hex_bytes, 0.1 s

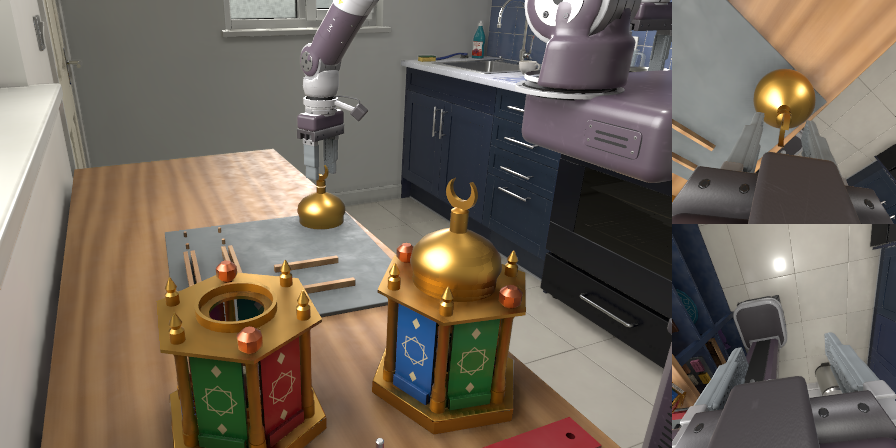R 602 136 1120, 0 100 0, 93 0 38, 94. L -32 340 1100, -1 100 0, 62 0 78, 47. Base. Camera 464, 0 39 92, 100 0 0

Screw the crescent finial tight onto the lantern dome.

8008008008008008000008008008008008007E9EBA800800800
